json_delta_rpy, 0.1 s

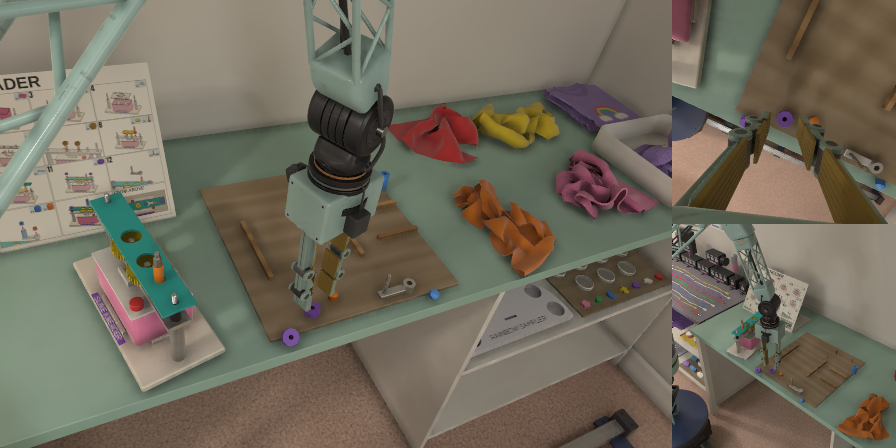R 683 -125 76, -1 1 -100, 93 -38 -1, 43. Base. Camera 78 -310 780, 72 20 -66, 39 -91 14

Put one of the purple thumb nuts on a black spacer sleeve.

{}
